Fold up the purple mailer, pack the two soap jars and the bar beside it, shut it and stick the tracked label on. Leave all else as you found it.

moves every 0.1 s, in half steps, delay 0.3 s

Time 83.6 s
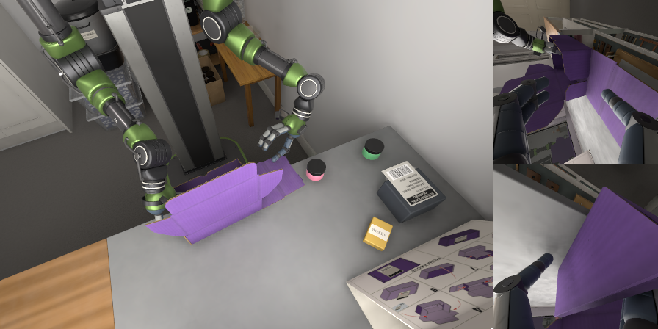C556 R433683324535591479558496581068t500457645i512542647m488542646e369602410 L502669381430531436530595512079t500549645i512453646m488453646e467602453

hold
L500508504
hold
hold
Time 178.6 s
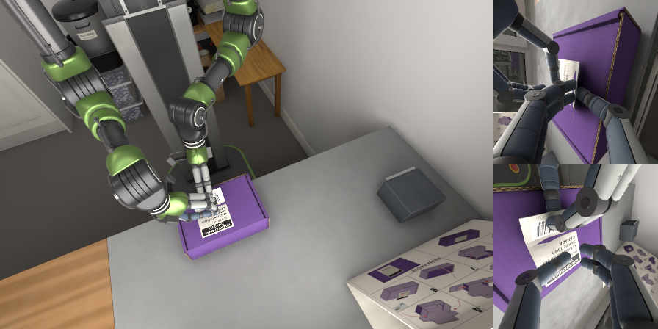C556 R459659320567572519570431519012t500484645i512514647m488514646e384602383 L453662334514563424476577559000t500507645i512494646m488493647e486601444

R497516501
R497510501
R497508501
hold
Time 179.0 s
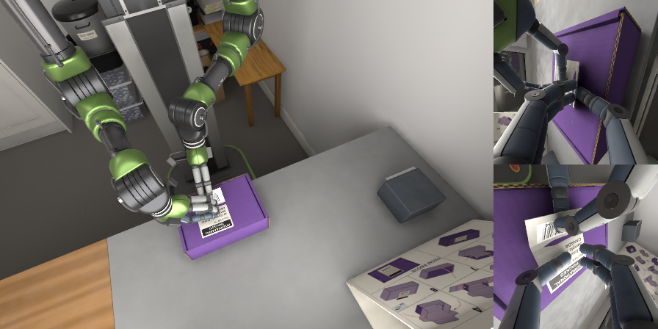C556 R458663320567572519569431519011t500486645i512514647m488514646e384602383 L454663334514563424476577559000t500507645i512494646m488493647e486601444

Rt500495502
hold
Rt500493503
Rt500492503
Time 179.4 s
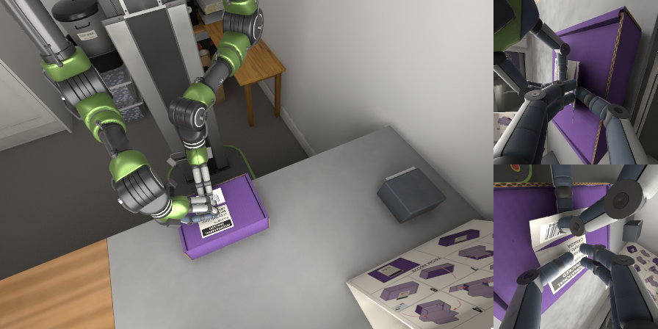C556 R458663320567572519569431519008t500488644i512514647m488514646e384602383 L454663334514563424476577559000t500507645i512494646m488493647e486601444

Rt500491503 L500496500t500496498i500503499m500502499
Rt500491503 L501492498t500499500i500501500m500501500
Rt500490504 L501490496t500502500i500498500m500498500
Rt500489504 L501490496t500503500i500497500m500497500
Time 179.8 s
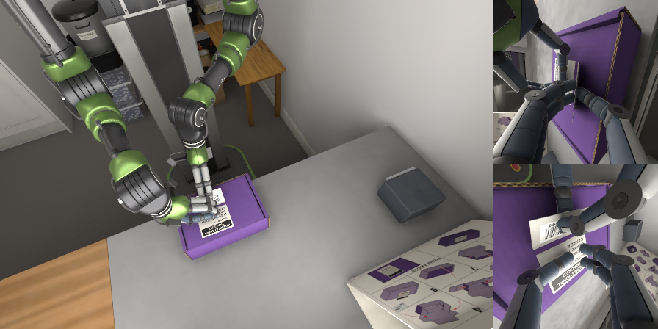C556 R458663320567572519569431519009t500488644i512514647m488514646e384602383 L454662334514563424476577559000t500507645i512494646m488493647e486601444

Rt500489504 L501490498t500500499i500499500m500499500
Rt500488504 L500490500t500501499i500498500m500498500
Lt500508500i500491500m500490500
Rt500487503 L499494504t500510499
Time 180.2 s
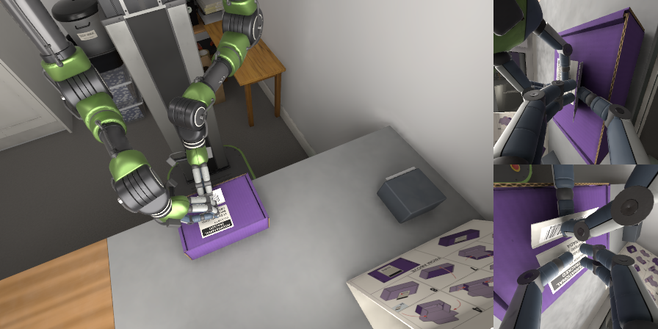C556 R458663320567572519569431519009t500487645i512514647m488514646e384602383 L454661333514563424476577560002t500511645i512492646m488492647e486601443

L498496506t500509499i500492500m500493500
Rt500486503 L497498507t500505499
hold
Rt500485504 L496498509
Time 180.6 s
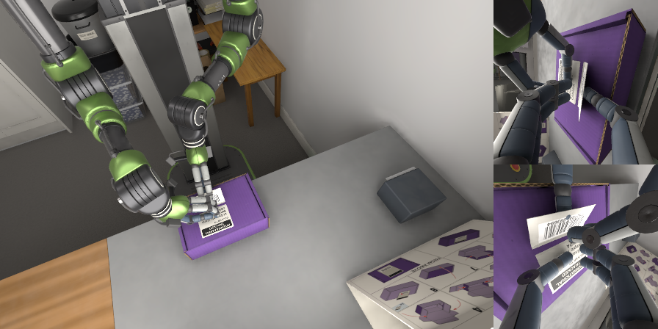C556 R458663320567572519569431519010t500487645i512514647m488514646e384602383 L454660333514563424476577559021t500522645i512484646m488483647e486601443

L496496509t500498500
Rt500485504 L496496509t500497500
Rt500484504 L496496511t500496500
Lt500496499
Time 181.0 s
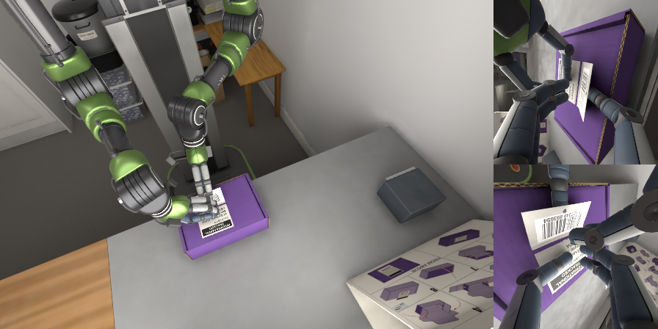C556 R458663320567572519569431519010t500486645i512514647m488514646e384602383 L454660334514563424476577559025t500524645i512482646m488482647e486601444

Rt500483504 L496498511t500496499
Lt500496499
L496498511
Rt500483504 L496498511
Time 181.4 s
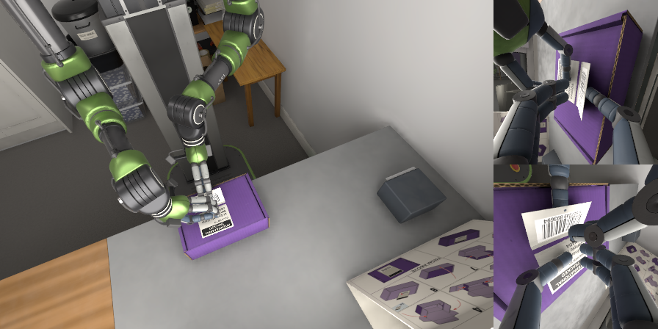C556 R458663320567572519569431519011t500486645i512514647m488514646e384602383 L454660335514563424476577559023t500522646i512482646m488482647e486601444

Rt500482504 L496498511t500497498
L496496511
L496496511
Rt500482505 L495496513
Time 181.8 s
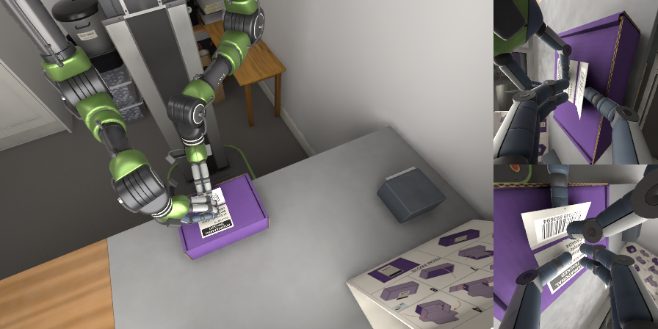C556 R458663320567572519569431519011t500486645i512514647m488514646e384602383 L453660335514563424476577559021t500520646i512482646m488482647e487601445

Rt500481505 L495498513
L495498513
R497508501
Rt500481504 Lt500498499
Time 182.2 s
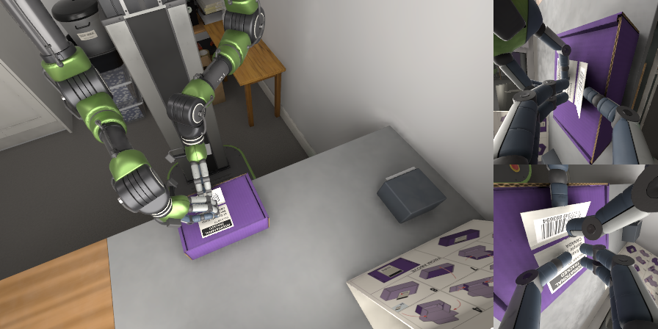C556 R458663320567572519569430519011t500485645i512514647m488514646e384602383 L453660336514563424476577559021t500520646i512482646m488482647e487601445

L499498504t500500501
Lt500501501
hold
hold
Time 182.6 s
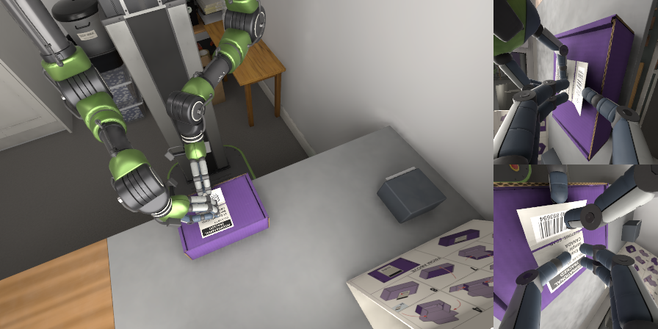C556 R459662320567572519569430519012t500484646i512514647m488514646e384601383 L452660338514563424476577559019t500518645i512482646m488482647e487601446

hold
L496498511
L489496523
L484492535
L487488540500504500500t500498500i500502500m500502500
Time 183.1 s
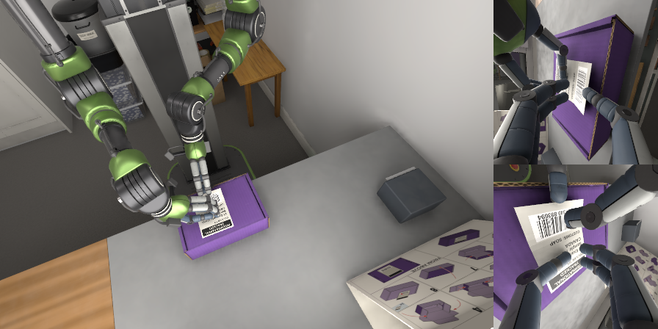C556 R459662320567572519569430519012t500484646i512514647m488514646e384602383 L452660338514563424476577559020t500519645i512482646m488482647e488601446

L505482543501518496500t500497499m500503499
L532474540503536493500t500499500m500501500
L576470532505554487500t500497499i500503499m500503499
Rt500481503 L612468520504566484500t500501500i500499500m500499500
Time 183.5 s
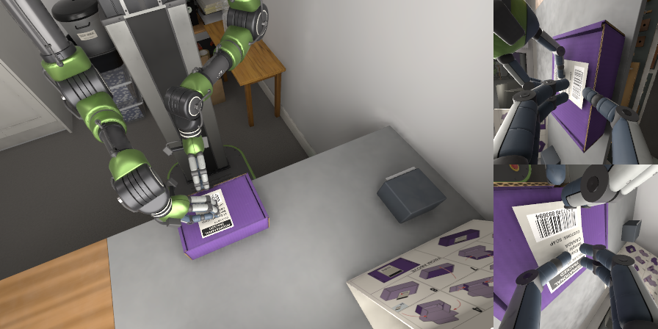C556 R459662320567572519569430519012t500484646i512514647m488514646e384602383 L451659343513563424477577560018t500518645i512483646m488483647e491600450

L632480502507570483500i500500501m500499500
L636494487506570485500t500501501
Rt500482503 L618514479508566490500
L589536481511560494500
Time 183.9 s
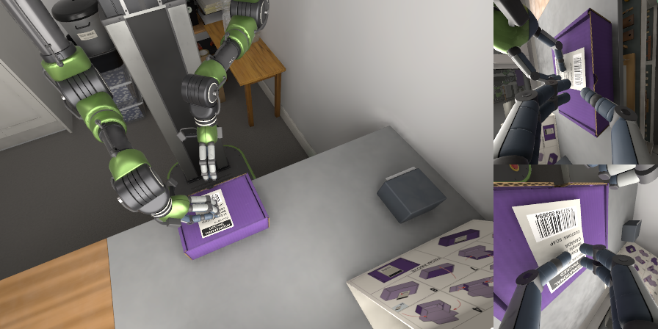C556 R459662320567572519569430519013t500484646i512514647m488514646e384602383 L463654347494565424501576565015t500516645i512484646m488485646e487597462

L554544487510546497500
L526542493507526498500
Rt500482504 L510536497
L503530499
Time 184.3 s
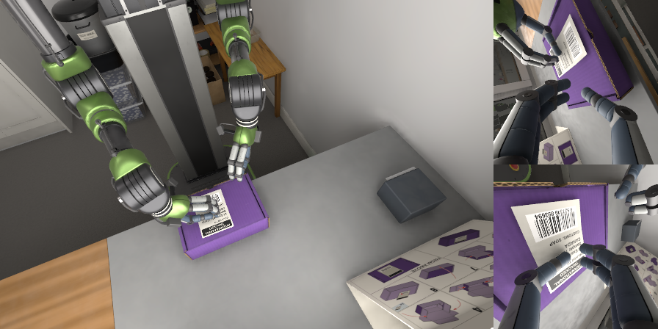C556 R459662320567572519569430519013t500484645i512514647m488514646e384602383 L480657345471569434529572563016t500517645i512484647m488484646e476599454

L500522500
hold
Rt500483504 Lt500503501
Lt500505502
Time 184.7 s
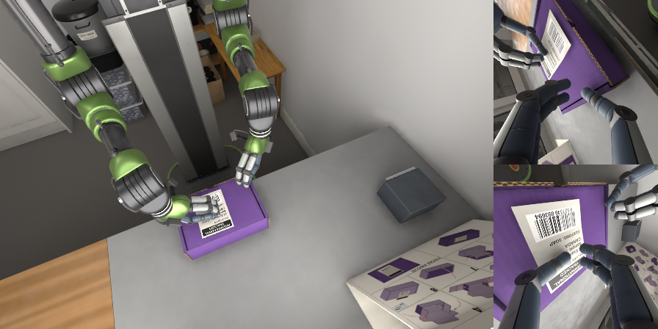C556 R459662320567572519569430519013t500484645i512514647m488514646e384601383 L483663344466570438534571562015t500515645i512484647m488484646e476600451

Lt500506502
Lt500507502
R496510505 Lt500508503
R494506515 Lt500509503
R492504531 Lt500510503
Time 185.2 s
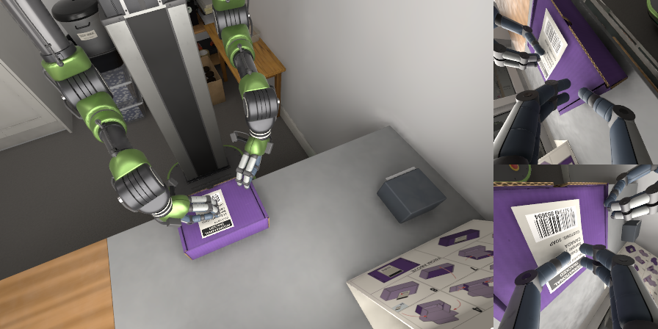C556 R459662320567572519569430519013t500484645i512514647m488514646e384601383 L483663344466571438534571562012t500513644i512484647m488484646e476600451

R488506553t500484504 Lt500511503
R482508573 L498506499t500511503
R476508583t500487503 Lt500512503
R466510577t500488503
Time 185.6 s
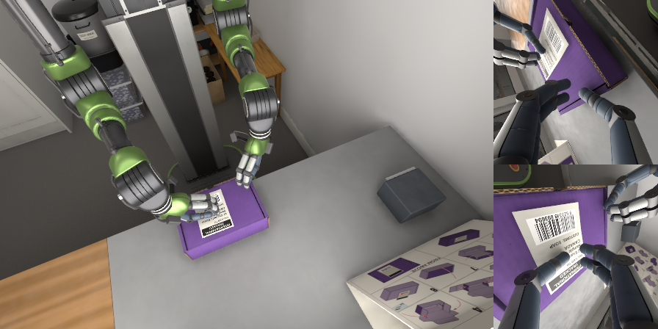C556 R458662322567572518569431520015t500482646i512514647m488514646e383602384 L483663344466571438534571562013t500513644i512484647m488484646e476600451

R453510544t500489503 Lt500512504
R450508502t500490502 Lt500513504
R470506456t500490502
R499506426t500490502 Lt500514504
